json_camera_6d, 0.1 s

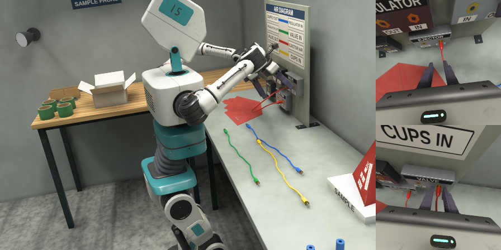R 498 -194 1783, 73 58 36, 15 38 -91, 28. L 404 -161 1955, 55 74 39, 15 37 -92, 32. Base. Camera 795, -12 -91 -39
{"right": {"position": [0.498, -0.194, 1.783], "rotation": [0.670, -0.717, -0.190, 0.147, 0.379, -0.914], "gripper": 0.028}, "left": {"position": [0.404, -0.161, 1.955], "rotation": [0.825, -0.557, -0.094, 0.148, 0.374, -0.916], "gripper": 0.032}, "base": [0.000, 0.000, 0.000]}

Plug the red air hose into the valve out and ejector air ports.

{"right": {"position": [0.498, -0.194, 1.783], "rotation": [0.670, -0.717, -0.189, 0.148, 0.379, -0.914], "gripper": 0.032}, "left": {"position": [0.404, -0.161, 1.955], "rotation": [0.825, -0.557, -0.094, 0.148, 0.374, -0.916], "gripper": 0.032}, "base": [0.000, 0.000, 0.000]}
